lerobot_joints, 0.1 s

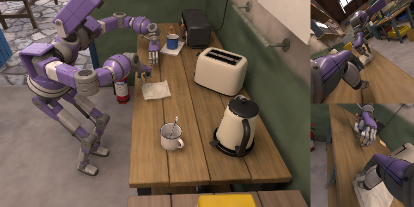R joints 127 23 -98 104 82 -48 18, 479 90 903, -1 -1 -100, 39 92 -1, 9, tips 15 30 125, 15 63 125, 6 43 74, -10 40 66. L joints 88 80 -58 101 135 -59 -68, 472 264 924, 11 -33 -94, -29 89 -35, 40, tips 15 -19 124, 21 -74 125, 4 -75 125, -12 -75 121. Torso joints 345. Camera 905 -933 1691, -25 71 -66, 95 32 -2
{"right_j1.pos": 127.3, "right_j2.pos": 23.0, "right_j3.pos": -97.8, "right_j4.pos": 104.2, "right_j5.pos": 82.5, "right_j6.pos": -48.2, "right_j7.pos": 18.4, "right_grip.pos": 9, "right_thumb_x.pos": 15.0, "right_thumb_y.pos": 29.9, "right_thumb_z.pos": 124.6, "right_index_x.pos": 15.4, "right_index_y.pos": 63.4, "right_index_z.pos": 125.1, "right_middle_x.pos": 6.5, "right_middle_y.pos": 43.5, "right_middle_z.pos": 74.4, "right_ring_x.pos": -9.8, "right_ring_y.pos": 39.9, "right_ring_z.pos": 66.3, "left_j1.pos": 88.3, "left_j2.pos": 80.0, "left_j3.pos": -58.3, "left_j4.pos": 101.2, "left_j5.pos": 135.4, "left_j6.pos": -58.6, "left_j7.pos": -67.8, "left_grip.pos": 42, "left_thumb_x.pos": 14.9, "left_thumb_y.pos": -19.5, "left_thumb_z.pos": 124.4, "left_index_x.pos": 20.9, "left_index_y.pos": -74.4, "left_index_z.pos": 125.2, "left_middle_x.pos": 4.1, "left_middle_y.pos": -74.6, "left_middle_z.pos": 125.4, "left_ring_x.pos": -12.4, "left_ring_y.pos": -74.7, "left_ring_z.pos": 121.4, "t1.pos": 344.9}

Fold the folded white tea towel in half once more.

{"right_j1.pos": 127.0, "right_j2.pos": 22.3, "right_j3.pos": -98.0, "right_j4.pos": 104.3, "right_j5.pos": 81.2, "right_j6.pos": -48.0, "right_j7.pos": 19.7, "right_grip.pos": 9, "right_thumb_x.pos": 15.5, "right_thumb_y.pos": 29.6, "right_thumb_z.pos": 124.1, "right_index_x.pos": 14.8, "right_index_y.pos": 63.4, "right_index_z.pos": 125.2, "right_middle_x.pos": 6.4, "right_middle_y.pos": 43.3, "right_middle_z.pos": 74.3, "right_ring_x.pos": -9.8, "right_ring_y.pos": 39.9, "right_ring_z.pos": 66.4, "left_j1.pos": 88.3, "left_j2.pos": 80.0, "left_j3.pos": -58.3, "left_j4.pos": 101.2, "left_j5.pos": 135.4, "left_j6.pos": -58.6, "left_j7.pos": -67.8, "left_grip.pos": 42, "left_thumb_x.pos": 14.7, "left_thumb_y.pos": -19.5, "left_thumb_z.pos": 124.4, "left_index_x.pos": 20.9, "left_index_y.pos": -74.5, "left_index_z.pos": 125.2, "left_middle_x.pos": 4.1, "left_middle_y.pos": -74.7, "left_middle_z.pos": 125.4, "left_ring_x.pos": -12.4, "left_ring_y.pos": -74.1, "left_ring_z.pos": 121.4, "t1.pos": 344.9}
